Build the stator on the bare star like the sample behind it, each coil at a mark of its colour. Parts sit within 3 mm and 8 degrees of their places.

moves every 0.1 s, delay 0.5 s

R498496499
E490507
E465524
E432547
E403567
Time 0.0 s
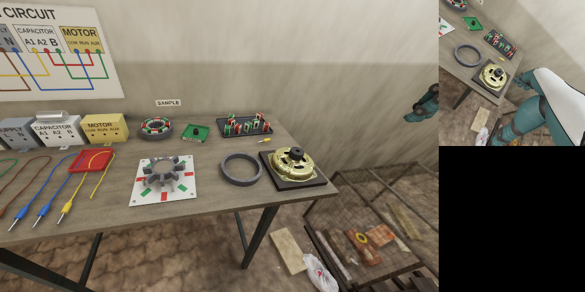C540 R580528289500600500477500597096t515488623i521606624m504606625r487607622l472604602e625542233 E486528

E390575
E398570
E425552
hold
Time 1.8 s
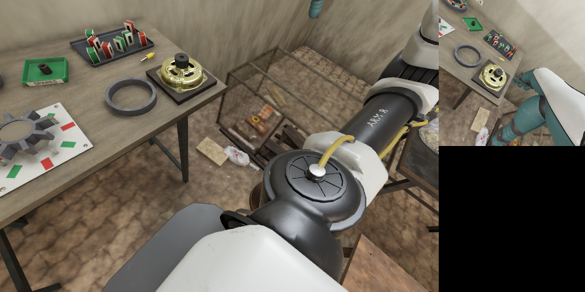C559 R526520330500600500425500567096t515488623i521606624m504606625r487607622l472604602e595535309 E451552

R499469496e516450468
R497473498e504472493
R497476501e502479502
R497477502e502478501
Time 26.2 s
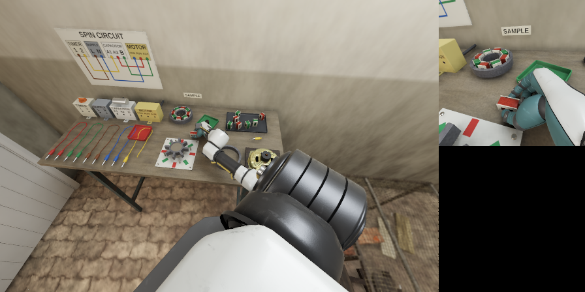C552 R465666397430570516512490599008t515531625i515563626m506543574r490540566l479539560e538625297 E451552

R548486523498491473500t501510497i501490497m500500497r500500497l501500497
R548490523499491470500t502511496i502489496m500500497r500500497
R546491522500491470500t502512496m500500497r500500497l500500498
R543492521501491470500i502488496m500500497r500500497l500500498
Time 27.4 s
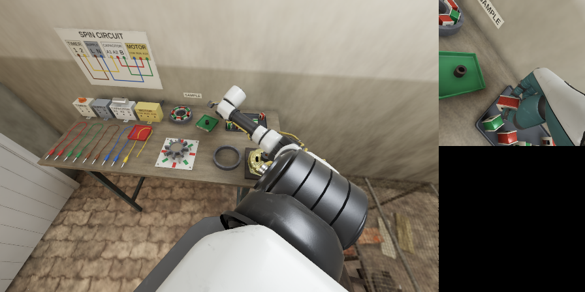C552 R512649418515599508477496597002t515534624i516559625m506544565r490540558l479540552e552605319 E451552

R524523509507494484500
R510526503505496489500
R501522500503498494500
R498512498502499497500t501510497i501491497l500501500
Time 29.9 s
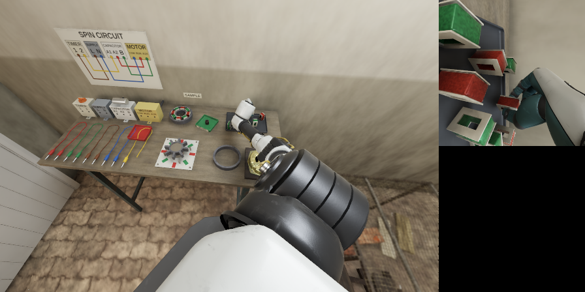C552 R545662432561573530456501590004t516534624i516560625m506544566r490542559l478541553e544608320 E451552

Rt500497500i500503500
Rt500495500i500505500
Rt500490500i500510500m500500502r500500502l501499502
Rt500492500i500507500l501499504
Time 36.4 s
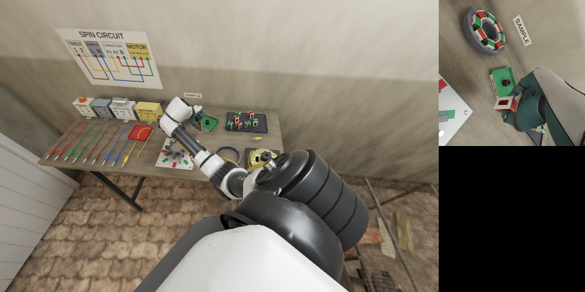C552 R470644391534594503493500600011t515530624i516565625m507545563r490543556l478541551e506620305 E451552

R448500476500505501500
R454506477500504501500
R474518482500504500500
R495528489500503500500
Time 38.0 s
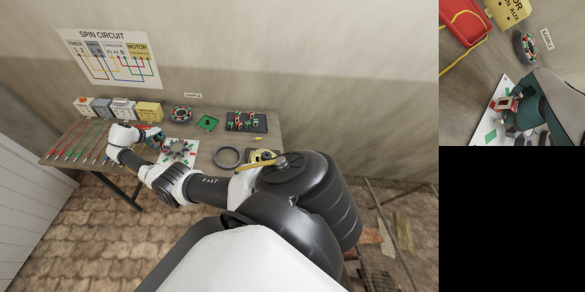C552 R428657370534594496512499599011t515530624i516565625m507545563r490543556l478541551e469604294 E451552

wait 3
R502498497501500500500
R504497496502499500500
R504497496
R504497498
R506498499
R508498499
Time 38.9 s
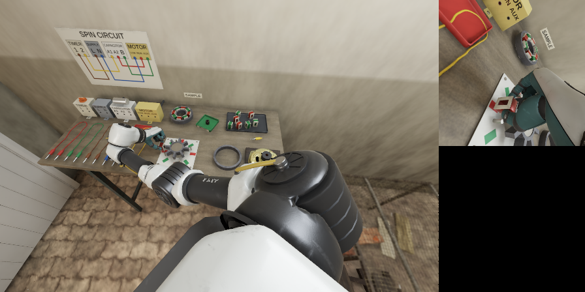C552 R428657370534594496512500599011t515530624i516565625m507545563r490543556l478541551e469604294 E451552

R509498498
R510498497
R510498497
R509498497
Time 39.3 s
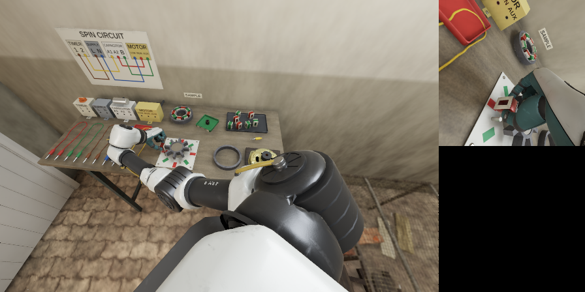C552 R430656370534594498511498599011t515530624i516565625m507545563r490543556l478541551e471607293 E451552

R505498498
hold
hold
Rt501509498i501490497
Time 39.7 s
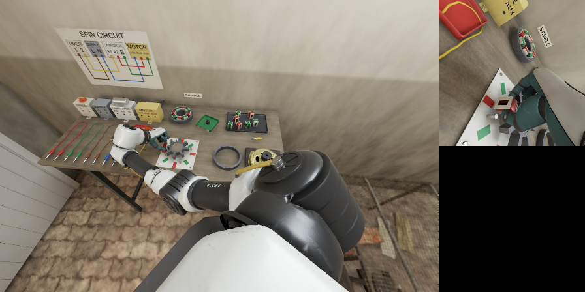C552 R433656369534594498511498599011t515530624i516565625m507545563r490543556l478541551e473610291 E451552

Rt500503499i500496499
Rt500499500i500501500
Rt500497500i500503500
Rt500496500i500504500
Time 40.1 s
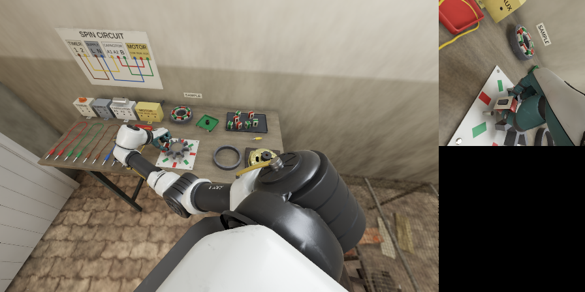C552 R436656369534594498511498599011t515530624i516565625m507545563r490543556l478541551e475611290 E451552

hold
Rt500497500m500499504r500499502l500499502
Rm500498507r500498506l500499503
Rm500498507r500499504l501497504
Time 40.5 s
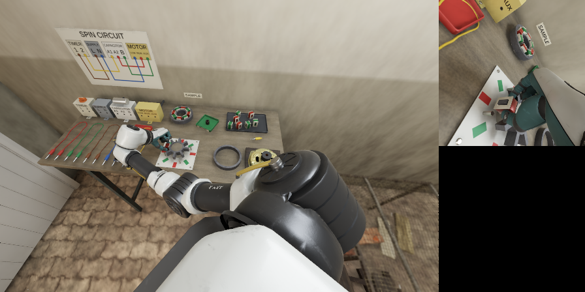C552 R436656369534594498511498599013t515528624i515566625m507545563r490543556l478541551e475611290 E451552

Rm499500506r500497504l501499505
R502497499m499501504r500498504
R506488502501501500500m500500502l500500503
R512480506501503501500t500499500i500501500m500500502
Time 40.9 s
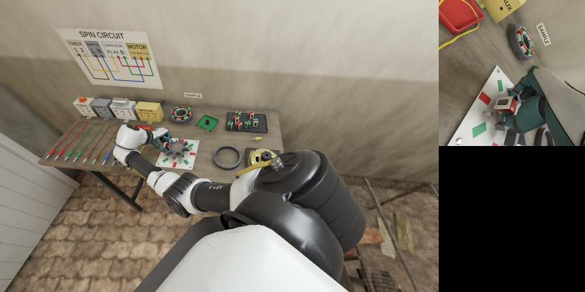C552 R436656369534594498511498599018t515524624i515570625m507545564r490543556l478541552e475611290 E451552

R526483515501506504500r500501502l500500502
R541492524501510506500
R550498529501514507500
R552499529502516508500
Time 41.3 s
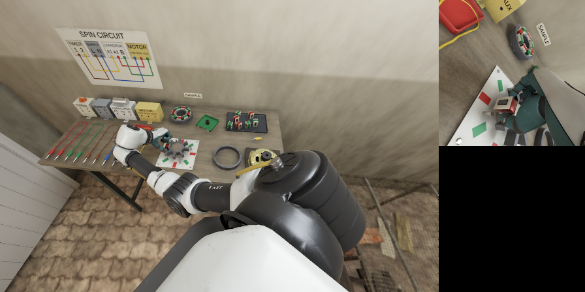C552 R436656369534594498511498599019t515524624i515571625m506543572r490539563l479539557e475611290 E451552

R552499529503517509500
R551499528504518510500
R551500528505519510500
R552500528505519510500
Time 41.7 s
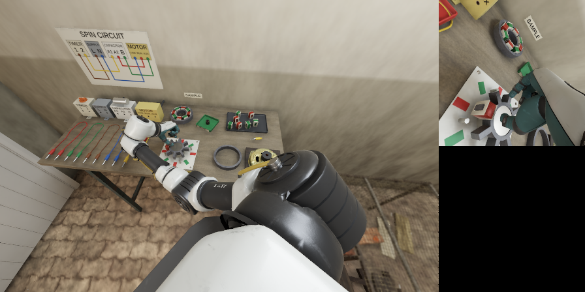C552 R447651376529596496520498598020t515523624i515572625m506543574r490540565l478539560e482614295 E451552

R553500528506520509500
R551499527507519508500
R550500527508519508500
R550500527508518507500
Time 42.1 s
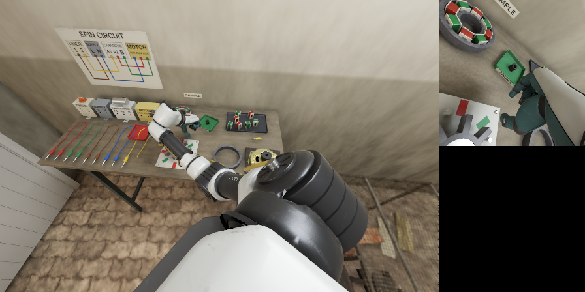C552 R468652388515599495544498590020t515523624i515572625m506543574r490540566l478539560e497617304 E451552

R550500527507517506500
R549500525507515505500
R543500523506512504500
R535499519505509503500
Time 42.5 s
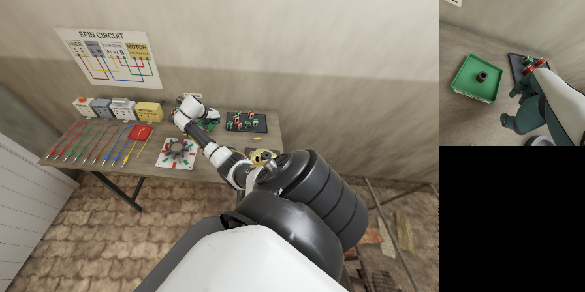C552 R489652401500600501568499573020t515523624i515572625m506543574r490540566l478539560e514616313 E451552

R526498514503506501500
R520498509502503500500
R510498504
R503498501
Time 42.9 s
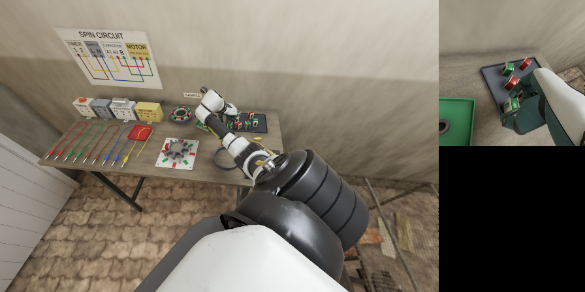C552 R510653413492599513584500554020t515523624i515572625m506543574r490540566l478539560e527612319 E451552

hold
hold
R499507499500501500500
R499514499i500499500
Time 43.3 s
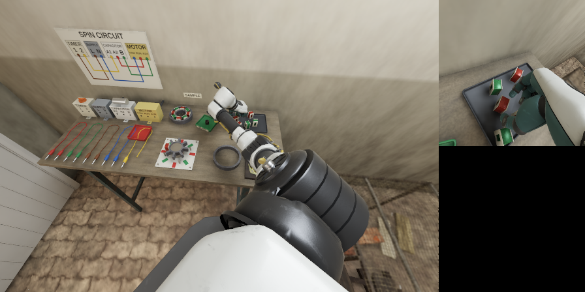C552 R522654420491598518589500546020t515523624i515572625m506543574r490540566l478539560e532608322 E451552

R499515499t500505499i500495499m500500499r500500499l500500499
R499511500t500504500i500495500m500500501r500500501
R499506500t500502500m500500501r500500501
R499502499t500503500i500496499m500501500r500500499
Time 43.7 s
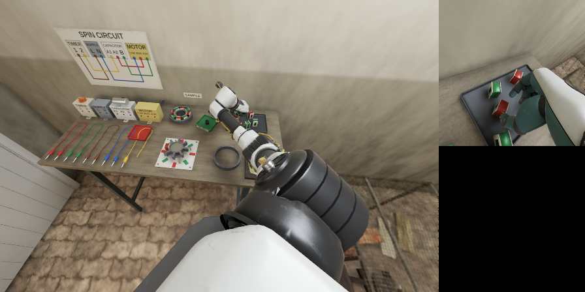C552 R523654421491598519589500546020t515523624i515572625m506543574r490540566l478539560e532608323 E451552

Rt501510498i501490497m500500497r500500497l501500497
Rt501513497i501487496
Rm500500497r500500497
R501495499t501512497m500500497r500500497l501501498
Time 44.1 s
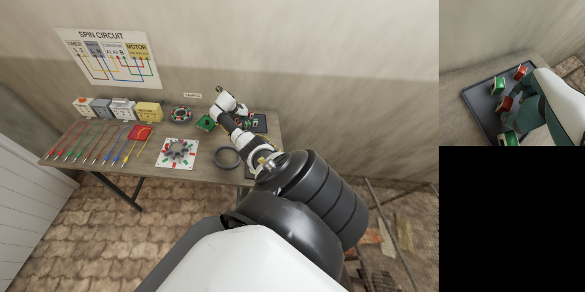C552 R523660421491598519589500545015t515526624i516568625m506543574r490540566l478539559e529608322 E451552

R500482498500498500500m500500497r500500497l501501498
R499468498500495500500i502488497m500500497r500500497l500500498
R491463495500486500500m500500497r500500497l500500498
R481467490500476500500
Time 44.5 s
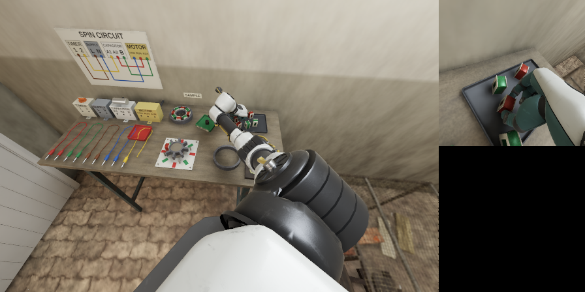C552 R523661421491598519589500545011t515528624i515565624m506543572r490540564l479539557e528608323 E451552

R471478485500469500500m500500497r500501498l500501498
R466490483500467500500
R465498484500467501500
R466501485500467501500m500501498r499501499l500501499
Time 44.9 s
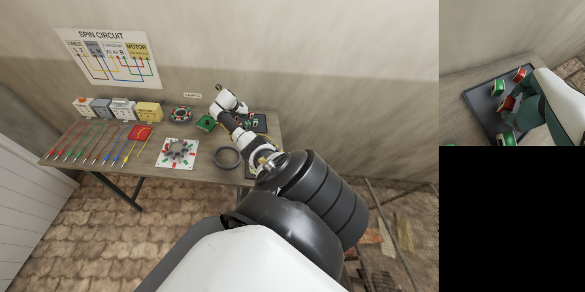C552 R523655421490598519588500548011t515529624i515565624m506544568r490540560l479540554e532608322 E451552

R468502486500467500500
R469501486500467500500
R470501487500467501500r500501499
R471501488500468501500
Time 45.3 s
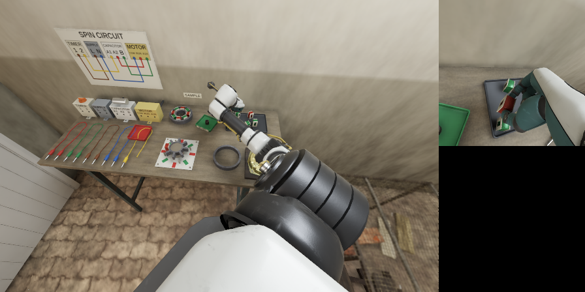C552 R511646416484598513561499579011t515528624i515564625m506544565r491541558l479541552e543609319 E451552

R472501488500470500500
R474500489500472500500
R476500489500474501500
R477500490500475501500
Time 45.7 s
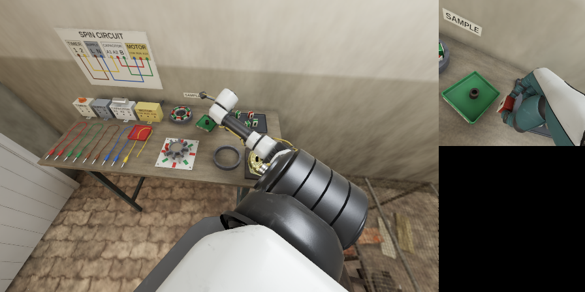C552 R497647410480598504517500599011t515528624i515564625m506545563r490542557l478542551e548609316 E451552

R477500490500475500500
R477500490500476500500
R476500489500476500500
R476500489500476500500
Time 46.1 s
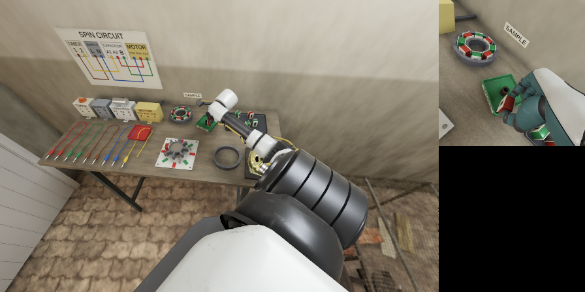C552 R486648405481598494472500596011t515528624i515564625m506545563r490542556l478542551e548609317 E451552

R475500489500476500500
R474500488500475500500
R472500487500475500500
R470501486501475500500
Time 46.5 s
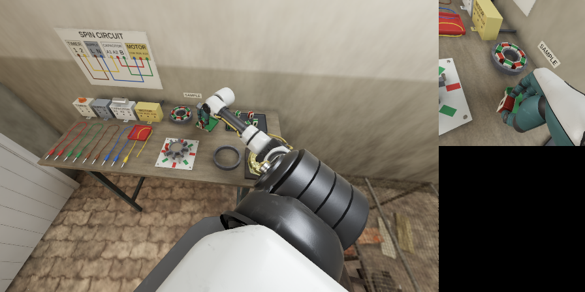C552 R476649401483598487440500580011t515528624i515564625m506545563r490542556l478542551e542608320 E451552

R468503484501475500500
R469505482500476500500
R478509484500484500500
R487511487500491500500
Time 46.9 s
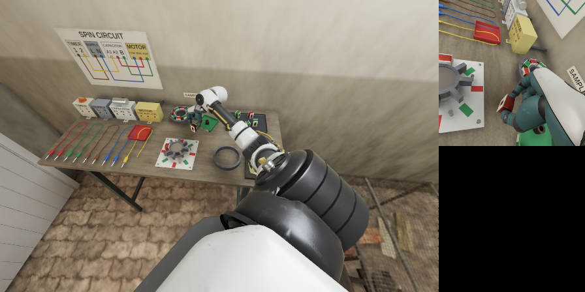C552 R466650396489598482416500554011t515528624i515564625m506545563r490542556l478542551e530608323 E451552

R496508492
hold
Rt500512497r500501500
hold
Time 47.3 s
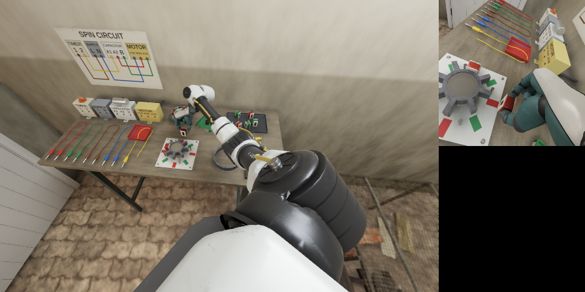C552 R453653390496598479402500520011t515528624i515564625m506545563r490542556l478542551e513604325 E451552

hold
R500498497499499500500
R500498496498498500500
R500498496
